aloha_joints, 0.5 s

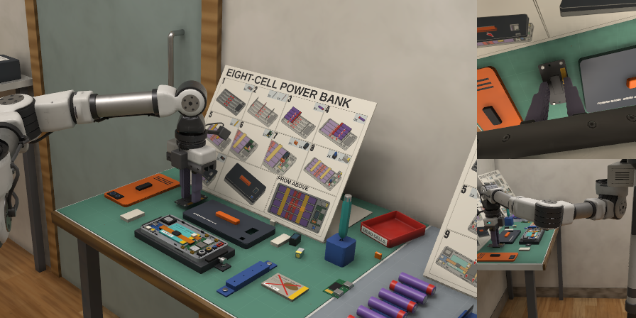R joints -71 95 83 101 84 96 134, 716 174 872, 0 0 -100, 26 -97 0, 23. Torso joints 539. Base. Camera 132 -912 1466, 51 77 -38, 84 -53 3
[-1.235, 1.650, 1.444, 1.763, 1.466, 1.680, 2.339, 0.21, 0.539, 0.000, 0.000, 0.000]

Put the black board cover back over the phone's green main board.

[-1.234, 1.650, 1.444, 1.762, 1.466, 1.680, 2.339, 0.00, 0.539, 0.000, 0.000, 0.000]
